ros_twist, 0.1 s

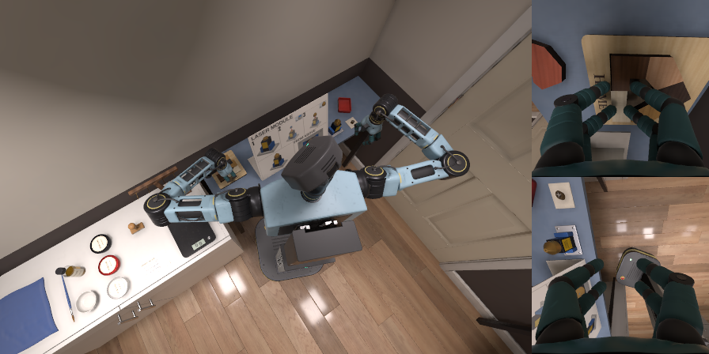R 337 -353 205, 0 0 -100, -94 -35 0, 42, tips 19 -29 131, 19 29 131, -19 29 131, -19 -29 131. L 337 289 29, 5 -13 -99, 91 41 0, 25, tips 19 20 131, 19 -21 131, -19 -13 128, -19 13 129. Base. Camera -165 182 1206, 36 -6 -93, -17 -99 0

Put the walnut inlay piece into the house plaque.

right_twist: {linear: {x: 0.000, y: 0.000, z: 0.000}, angular: {x: 0.00, y: 0.00, z: 0.00}}
right_gripper: {position: 0.042}
right_thumb: {thumb_x: 0.000, thumb_y: 0.000, thumb_z: 0.000}
right_index: {index_x: 0.000, index_y: 0.000, index_z: 0.000}
right_middle: {middle_x: 0.000, middle_y: 0.000, middle_z: 0.000}
right_ring: {ring_x: 0.000, ring_y: 0.000, ring_z: 0.000}
left_twist: {linear: {x: -0.019, y: 0.005, z: -0.001}, angular: {x: -0.08, y: 0.11, z: -0.04}}
left_gripper: {position: 0.026}
left_thumb: {thumb_x: 0.000, thumb_y: 0.000, thumb_z: 0.000}
left_index: {index_x: 0.000, index_y: 0.000, index_z: 0.000}
left_middle: {middle_x: 0.000, middle_y: 0.000, middle_z: 0.000}
left_ring: {ring_x: 0.000, ring_y: 0.000, ring_z: 0.000}
cmd_vel: {linear: {x: 0.000, y: 0.000}, angular: {z: 0.00}}
